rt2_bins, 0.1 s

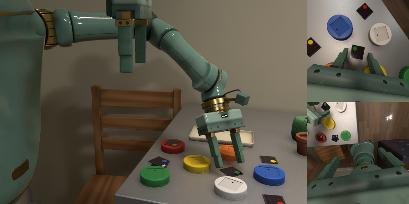R 412 -1 286, 0 0 -100, 0 -100 0, 110. L 613 150 28, 27 -42 -87, -84 -54 0, 54. Camera 528 -531 357, -14 95 -27, 99 15 0

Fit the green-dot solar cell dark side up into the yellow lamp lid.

0 128 128 128 128 128 128 0 128 128 125 128 128 128 131
